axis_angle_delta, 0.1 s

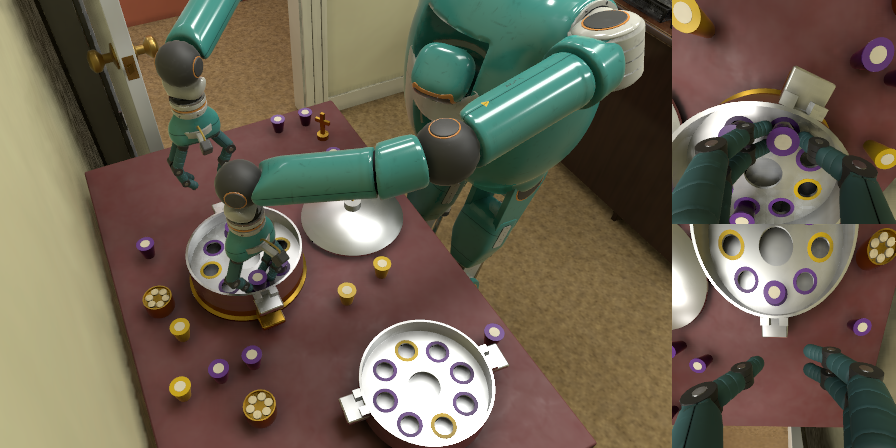R 581 -123 941, 0 2 -100, 100 -6 0, 42, tips 0 -30 145, 12 29 147, -12 29 147. L 595 92 866, 0 0 -100, 97 23 0, 26, tips 0 23 146, 12 -21 147, -12 -20 147. Base. Camera 795 657 1680, -36 -55 -75, -84 55 0

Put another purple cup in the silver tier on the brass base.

right position: 0.0 0.0 0.0; thumb: 0.0 0.1 0.0; index: 0.0 -0.1 0.0; middle: 0.0 0.0 0.0
left position: 0.0 0.0 0.0; gripper: 3.4; thumb: 0.0 0.3 0.0; index: 0.0 -0.5 0.0; middle: 0.0 -0.5 0.0
base: 0.0 0.0 0.0
